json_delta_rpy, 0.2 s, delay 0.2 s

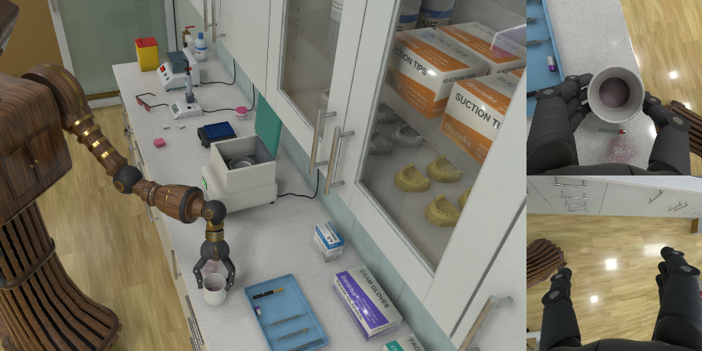R 419 -371 475, 43 3 -90, 68 -67 30, 126, tips 0 -75 145, 23 74 147, 0 74 147, -23 74 147. L 730 57 79, 23 -47 -85, -90 -44 0, 68, tips 0 46 145, 23 -37 146, 0 -40 147, -23 -34 146. Camera 1183 -756 1308, -27 72 -64, 92 39 4

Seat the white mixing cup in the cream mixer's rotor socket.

{"left": {"position": {"x": -12.1, "y": 21.1, "z": 34.6}, "rotation": {"roll": 0.1, "pitch": -0.2, "yaw": 3.7}, "grip": 0.42, "ring": {"ring_x": 0.0, "ring_y": -1.0, "ring_z": 0.6}}}
